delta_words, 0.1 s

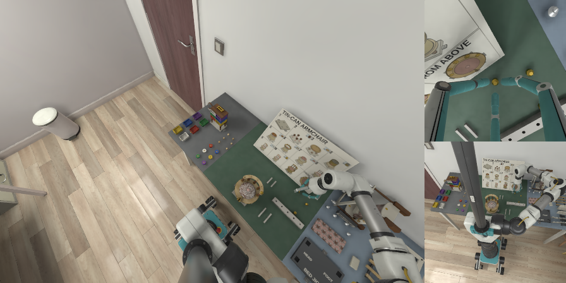R 516 932 143, 0 100 0, -40 0 -92, 25, tips 0 -19 200, 16 10 200, -17 9 199. Base. Camera 1770, -1 89 45, 100 1 0

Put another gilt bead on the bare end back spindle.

R left 1 down 18 away 1t500500500i500500500m500500500
